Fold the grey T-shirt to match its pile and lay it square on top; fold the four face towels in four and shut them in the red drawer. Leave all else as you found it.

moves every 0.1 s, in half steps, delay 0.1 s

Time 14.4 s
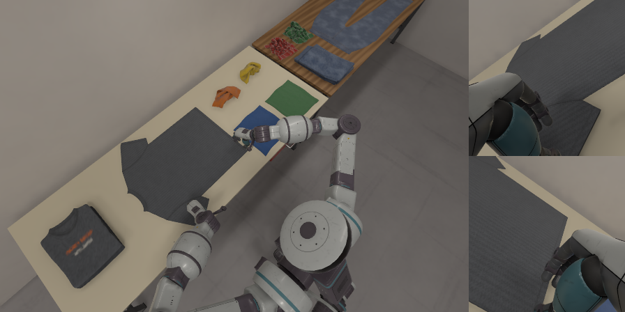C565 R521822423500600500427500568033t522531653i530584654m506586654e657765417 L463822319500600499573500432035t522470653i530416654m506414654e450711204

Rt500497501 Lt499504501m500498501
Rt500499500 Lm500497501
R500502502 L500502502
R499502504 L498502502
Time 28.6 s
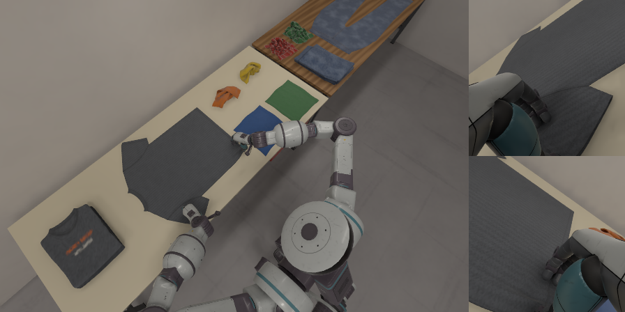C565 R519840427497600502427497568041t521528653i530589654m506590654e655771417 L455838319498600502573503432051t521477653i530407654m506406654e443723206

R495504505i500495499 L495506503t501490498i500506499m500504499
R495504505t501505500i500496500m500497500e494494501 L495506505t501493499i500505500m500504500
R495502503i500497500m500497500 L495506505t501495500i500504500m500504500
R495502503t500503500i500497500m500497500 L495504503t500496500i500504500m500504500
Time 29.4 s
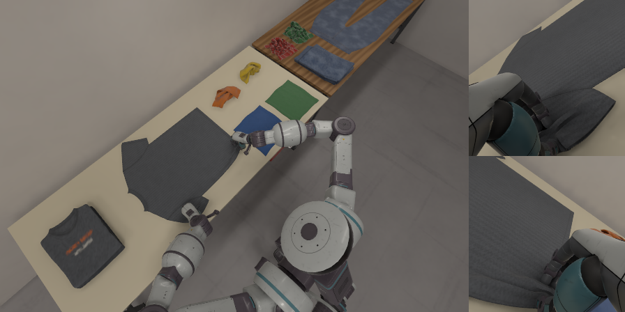C565 R517840428497600503427496568016t522543651i530578653m506582653e653770418 L453838320497600502573503432022t522460651i530419654m506416653e443723207

R495502503m500497500 L497504504t500496499i500504499m500504500
R495502503i500498500 L497504504t500496499i500504499m500504500
R495502503t500502500i500498500 L495504503
R497502504i500498500m500499500 L495504505t500497500i500502500m500502500
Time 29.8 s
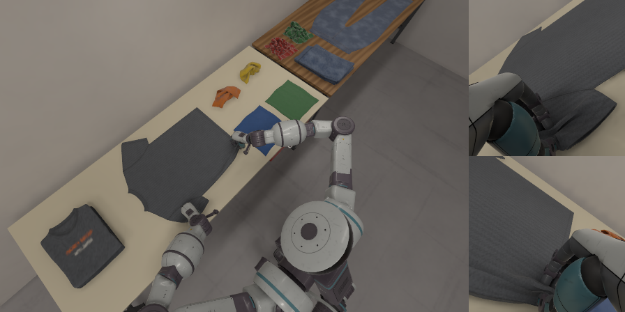C565 R517840429497600503427496568011t522545650i530575653m506578653e653771418 L452838320497600502573503432014t522456651i530423653m506420654e443723208

R497502504t500503500i500498500m500499500 Li500502500m500502500
Ri500497500m500498500 L495502503t500498500i500502500
L495502503t500498500i500502500m500502500
Rt500503499i500497499m500498500 L495504505t500498500i500502500m500502500
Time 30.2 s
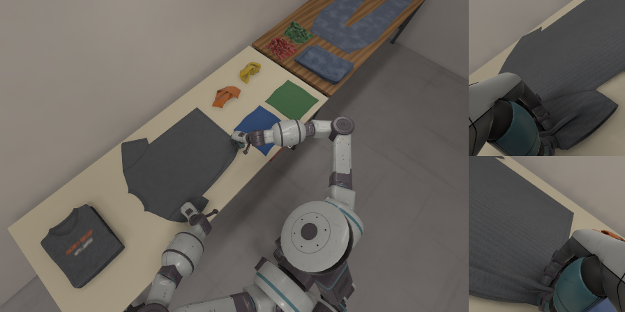C565 R516840429497600503427496568008t522546651i530574653m506577653e652771418 L452838321497600502573503432008t522453650i530426653m506423653e443723208

Rt500504499m500498500 Lt500497500i500502500m500502500
Li500502500m500502500
Ri500498500 Lt500498500i500502500m500502500
Rm500499500 Lt500499500
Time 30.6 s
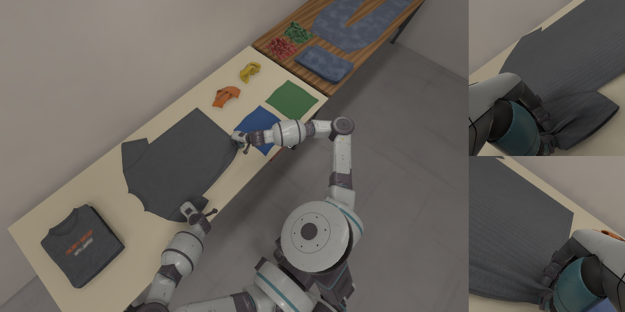C565 R516840429497600503427496568004t522548651i530572652m506575653e652771418 L451838322497600502573503432003t522451651i530429653m506425653e443723209

Lt500501500i500500501
Rt500501500 Lt500503501i500499500
Rm500499500 Li500499500
Rt500503500i500497500m500498500 Lt500499500i500501500m500501500
Rt500504499 Lt500496499i500503499m500502500
Rm500498500 Lt500496499
Rt500505499i500496499m500497500 Lt500496499i500503499
Lm500502499
hold
Rt501506498i499495498m500498499
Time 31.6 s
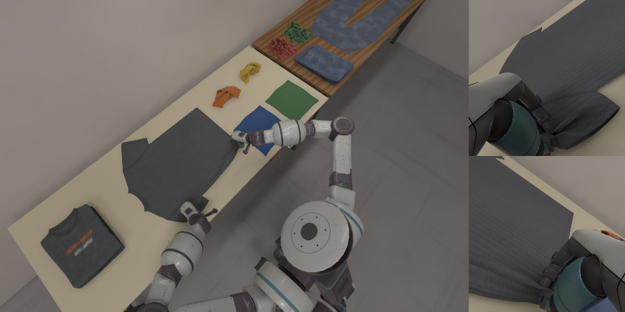C565 R516840429497600503427496568001t522549651i530571654m506572653e652771418 L451838322497600502573504432001t522450651i530430653m506428653e443723209

Lm500501500
Rm500498499 L498500500
R500498502 L495488503t500496499
R498494502 L493474507
R497490504 L492462509i500504499m500501500
R498488502 L490460509
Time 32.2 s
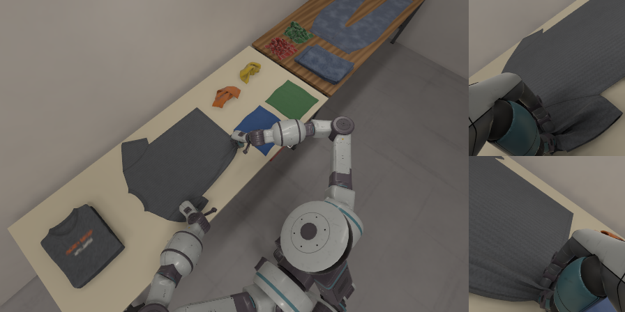C565 R516839429497600503427496568001t522549651i529571653m506571653e652770418 L450835323497600502573504432000t522449651i530429653m506428653e444721208

R497488504 L488462510m500502500
R495488503 L486464514t500496499
R495488505 L485464516
R495488503 L483464515t500495499i500504499
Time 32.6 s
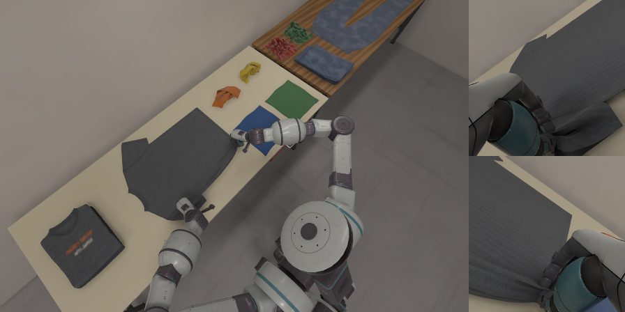C565 R515837430497600503427496568001t522549651i529571653m506571653e652770418 L447827325497600502573504432000t522450651i530430653m506429654e446716207

R495490503 L483464517
R493490503 L481464519m500502499
R493490505 L481468519t500495498i499505498
R493490505 L478470521
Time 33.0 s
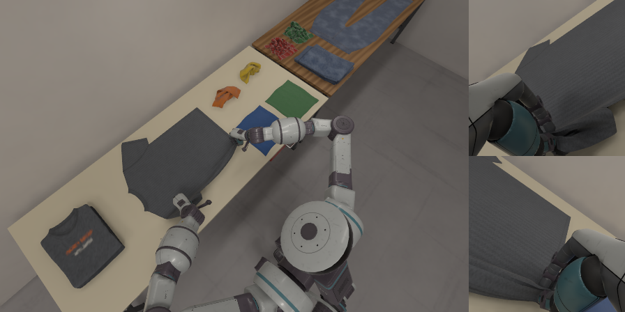C565 R514835431497600503427496568001t522549651i529571653m506571653e651769418 L444820328497600502573503432000t522449651i530430654m506430653e449712208

R493490505 L476472520
R493490507 L476474522
R495490507 L476476522e497502506
R495492507 L474476524e490518500
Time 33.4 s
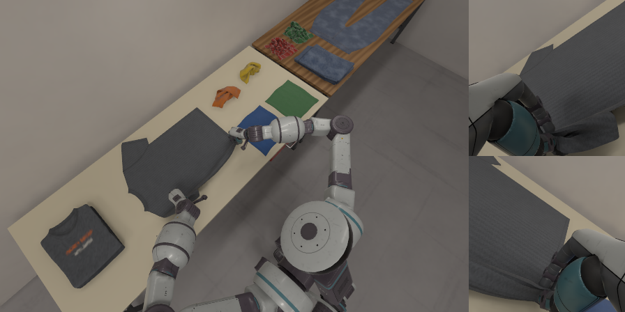C565 R513833432497600503427496568001t522549651i529571653m506571653e650769419 L439814333497600502573503432000t522450651i529430653m506430653e450709210

R493494507e492492501 L472478524e489516502
R491494507 L472480524
R493492507 L473482526
R495496507 L473486526
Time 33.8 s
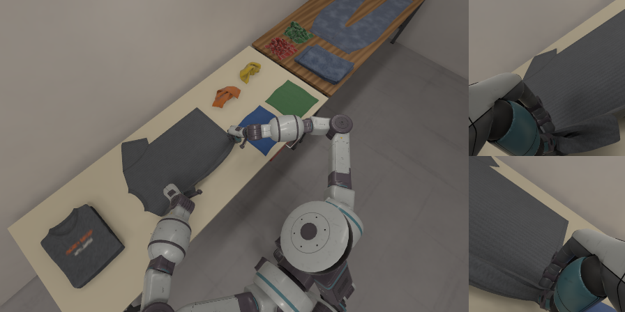C565 R511831434497600503427496568001t522549651i529571653m506571653e648767419 L434810338497600502573503432000t522450651i529430653m506430653e449711211

R492496509 L471486528e491514515
R490496509 L469488527e482530509
R491496507 L469494527e484526513
R491494507500500500500 L471494526
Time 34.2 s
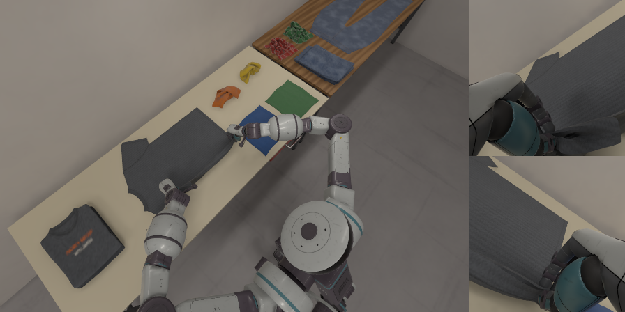C565 R510830435497600503427496568001t522549651i529571653m506571653e647767419 L428807343498600502573503432000t522450651i529430653m506430653e447713215

L483496517
hold
hold
hold
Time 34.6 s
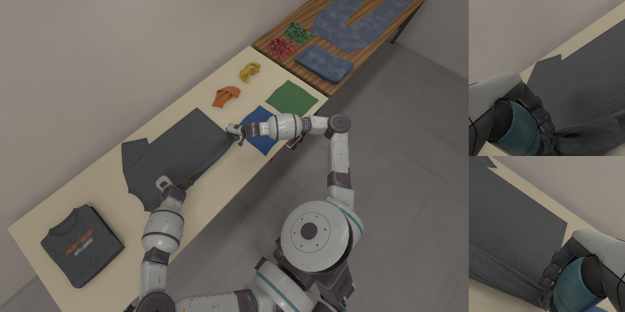C565 R509830436497600502427496568001t522549651i529571653m506571653e646767419 L425807346497600502573503432000t522450651i529430653m506430653e446714217

hold
hold
hold
L500500498
hold
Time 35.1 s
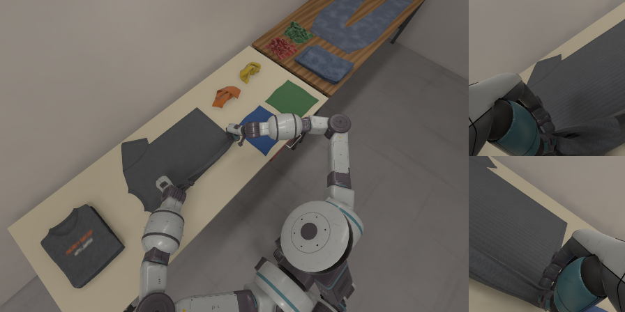C565 R509830436497600502427496568001t522549651i529571653m506571653e646767419 L425807346497600502573503432000t522450651i529430653m506430653e446714217

hold
hold
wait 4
R495500503 L488500510
R493500505 L476500522
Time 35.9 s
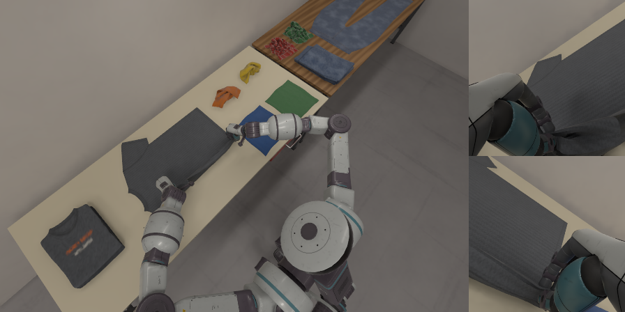C565 R509830436497600503427496568001t522549651i529571653m506571653e646767419 L425807346497600502573503432000t522450651i529430653m506430653e446714217

R490500509 L471502530e488522522
R492502509 L469506527e481536515
R493500507 L469508525e485530518
R491500507 L471508526e490520523
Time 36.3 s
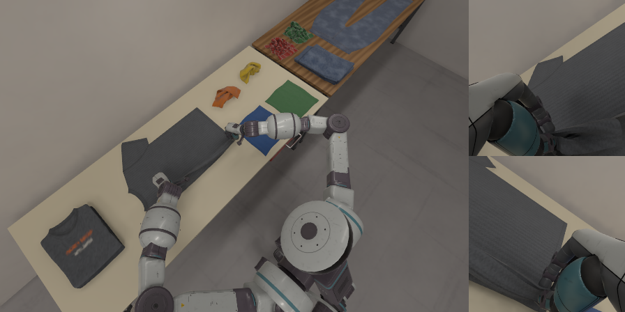C565 R507830438497600502427496568001t522549651i529571653m506571653e644767419 L419807352498600502573503432000t522450651i529430653m506430653e444718221

R493500507 L473510526
R493504507 L473512528e488526522
R493504507 L473516526e485536520
R493504507 L474520524e487532518
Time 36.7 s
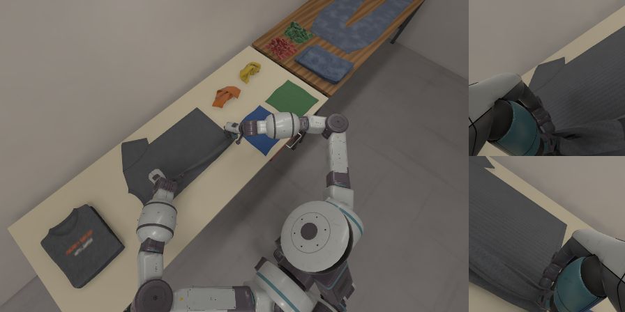C565 R506830439497600502427496568001t522549651i529571653m506571653e643767420 L413809357498600502573503432000t522450651i529430653m506430653e442722226

R493504507 L474520522e492522523
R495504507 L476520522
R495506505 L478524521
R495506505 L478526521e488534520
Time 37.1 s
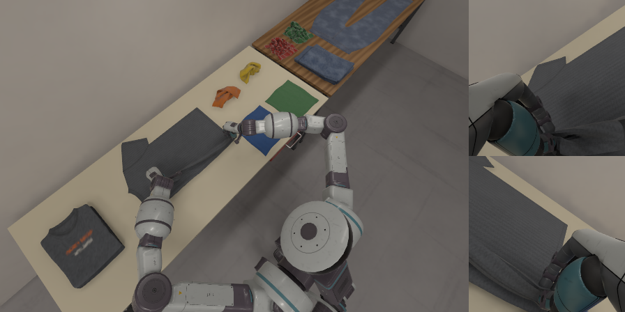C565 R504831440497600502427496568001t522549651i529571653m506571653e641767420 L408814362498600502573503432000t522450651i529430653m506430653e440728231

R493508505 L479526519e485544516
R493508505 L479532517e487540514
R493508503 L481530517i500505499
R497508506 L485532518
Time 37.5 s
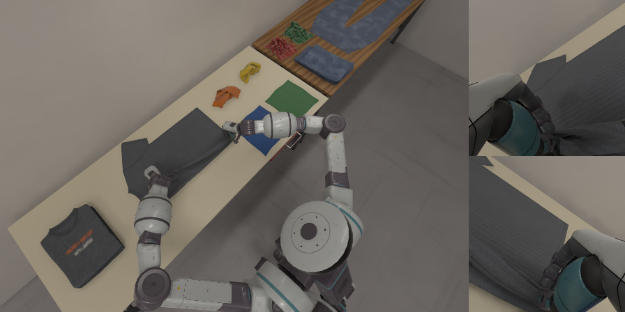C565 R503832441497600502427496568001t522549651i529571653m506571653e640768420 L404820366498600502573503432000t522450651i529430653m506430653e438735235

R497510506 L486532514
R497508504 L486536512
R496508501 L486534512e492534509
R495508503 L488536510e488548508
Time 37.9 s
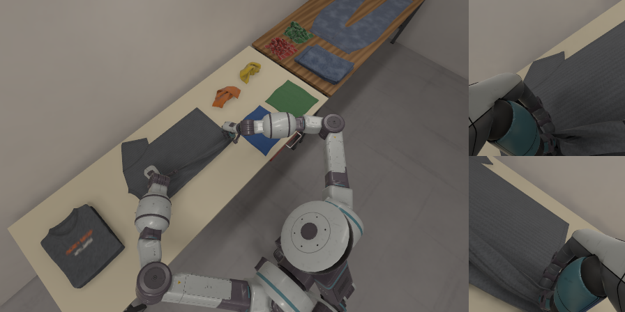C565 R502834442497600502427496568001t522549651i529571653m506571653e639768420 L401826369498600502573503432000t522450651i529430654m506430653e437738239

R497512504 L488538508e491542507
R498510502 L493534507e494528509
L497520506
L500506502
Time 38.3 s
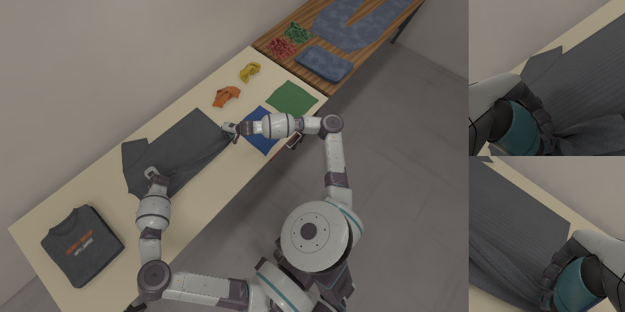C565 R502836443497600502427496568001t522549651i529571653m506571653e638769420 L399834370498600502573503432000t522450651i529430654m506430653e435746241

hold
hold
hold
hold
R497500504t501504499i500496499m500499500 L498500502t500495499i500504499m500501500
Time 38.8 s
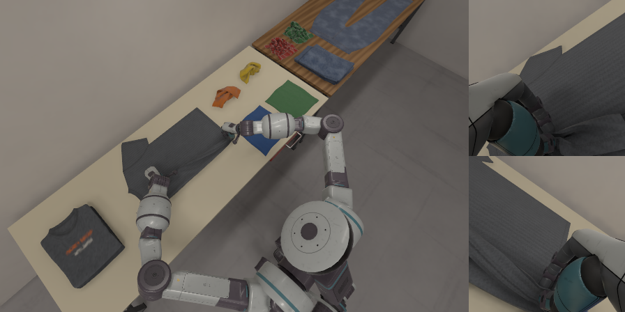C565 R502836443497600502427496568001t522549651i529571653m506571653e638769420 L399834370497600502573503432000t522450651i529430654m506430653e435747241

R497500506t500499501i500499500m500501501 L495500503t500501500i500501499m500499500
R495500505t500491502i500506501m500507501 L493500505t499509501i500494500m500494501
R495500505t500492502i500504501m500504501 L495500505t499507502i500496501m500497501
R495500503t500489501i501507500m500506500 L495500505t500509502i500493502m500495501
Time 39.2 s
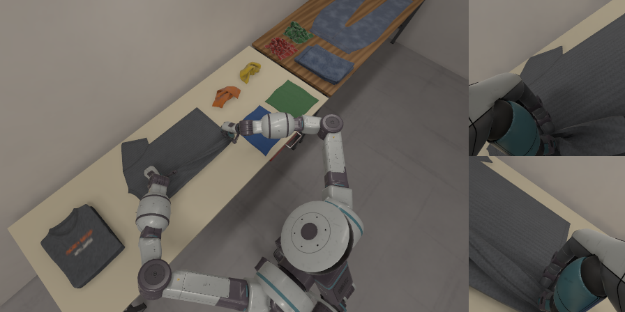C565 R501836443497600502427496568009t521544653i529574654m506575654e638769420 L398834371497600502573503432007t521455652i529428653m506427654e435747242

R495500503t500496500i500501500m500501500 L495500505t500504501i500497501
R495500503t500496500i500504500m500503500 L495500505t500506500i500495500m500494500
R495498505t500499500i500501500 L495500505t500501500i500500499m500499500
R495498505t500496500i500505500m500505500 L493500503t500503500i500498500m500498500
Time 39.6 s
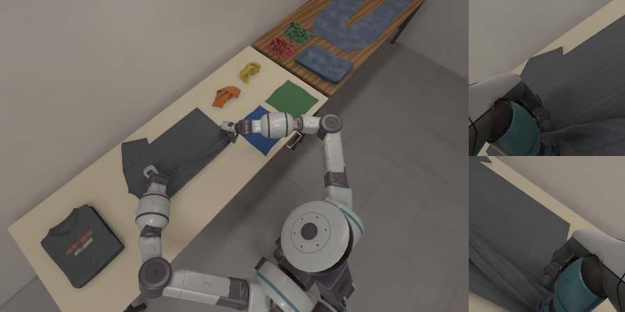C565 R500836444497600502427496568020t521538653i530578654m506578654e637769421 L397834372497600502573503432019t521462653i529422655m506422654e436747243

R495500505t500498500i500501500m500502500 L493500503t500501500
R495500503t500496500i500504500m500504500 L495500505t500505500i500495500m500495500
R495500503t500498500i500502500m500501500 L495500505t500501500i500499500m500499500
R493498503t500495500i500505500m500505500 L495500505t500503500i500496500m500497500
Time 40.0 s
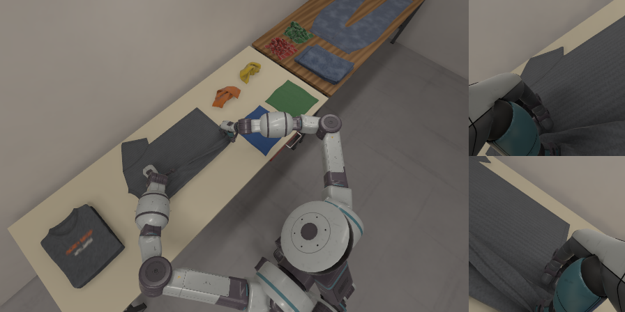C565 R499836445497600502427496568027t521534653i530582654m506582654e636769421 L396834373497600502573503432025t521465653i530420655m506419654e436747244

R495500505t500498500i500502500m500501500 L495500505t500501500i500499500m500499500
R495500505t500496500i500504500m500504500 L495500505t500505500i500495500m500495500
R495500505t500498500i500501500m500501500 L495500505t500501500i500499500m500499500
R495498503t500495500i500504500m500505500 L495500505t501504500i500497500m500497500
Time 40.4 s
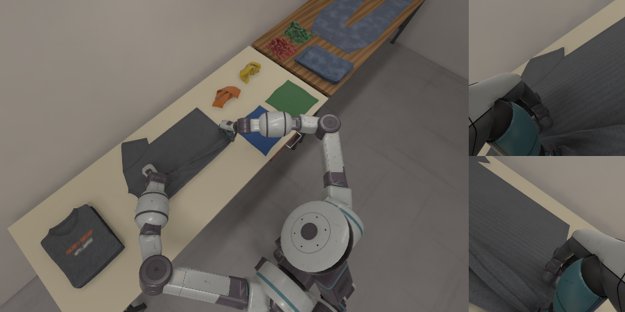C565 R498836446497600502427496568035t521531653i530586654m506586654e634769421 L395834374497600502573503432031t521468653i530416655m506416654e436748245

R495498503t500495500i500505500m500505500 L495500505t501506500i500495500m500495500
Lt500509500i500491500m500491500
R500500502 Lt500507500
hold
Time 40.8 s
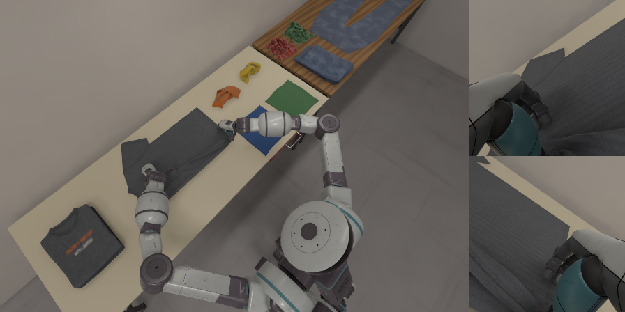C565 R497836447497600502427496568044t521526653i530591654m506591654e633769421 L394834375497600502573503432045t521475653i530409655m506409654e436748246

hold
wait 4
R500498498
hold
hold
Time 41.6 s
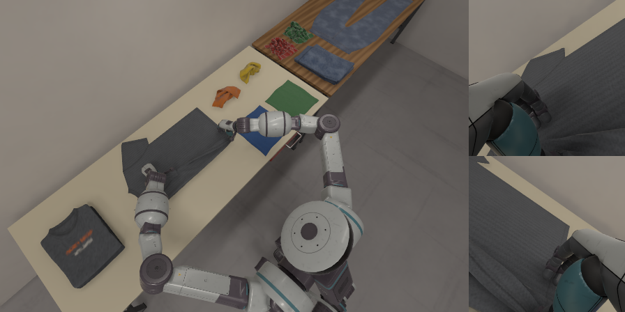C565 R497836447497600503427496568045t521525653i530591654m506591654e634769421 L394834375497600502573503432050t521477653i530407655m506407655e436748246

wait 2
R495504507e492494501 L493504507
R489506514 L486506514
R485508520 L481510519
R485508518 L481508519
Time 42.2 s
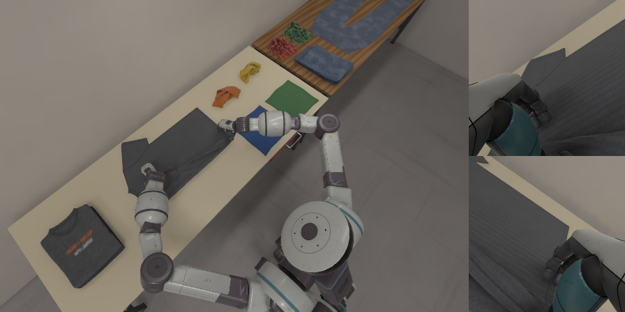C565 R497836448497600503427496568045t521525653i530591654m506591654e632769421 L393834376497600502573503432050t521477653i530407655m506407655e436749248

R485504518 L481506519
R485502516e490502500 L481500519e501524518
R485502518e482500501 L480500521e498540514
R483502515 L481504519e495556507
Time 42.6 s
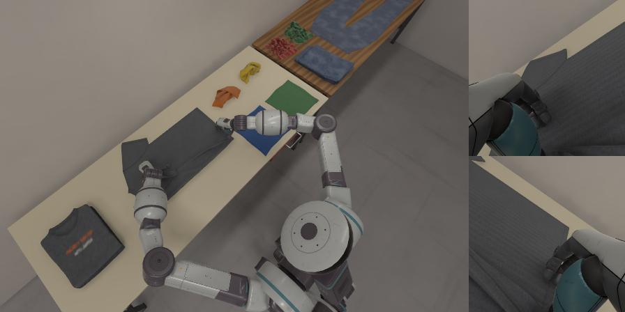C565 R493837452497600502427496568045t521525653i530591654m506591654e629769421 L388835380498600502573503432050t521477653i530407655m506407655e437752252

R483500515 L480502521e494566509
R483500515 L481502517e495576507
R485500516 L485500516e499574506
R486500514 L488502508e500570502
